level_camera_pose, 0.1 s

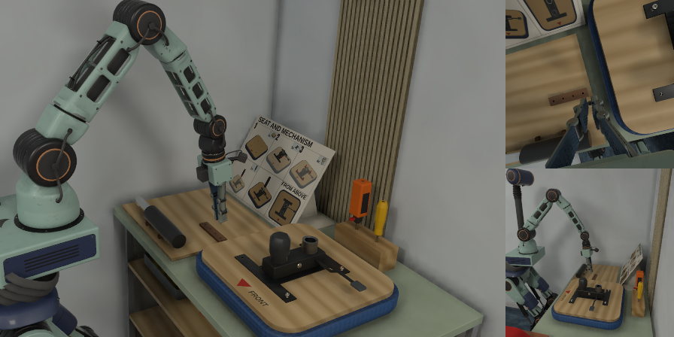R -48 738 1461, 13 99 10, 54 1 -84, 10. Base. Camera 1563, 2 37 93, 100 -6 0
R488685615513599510554501416010 B500500500

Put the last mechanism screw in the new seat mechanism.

R493683603513599509554500416000
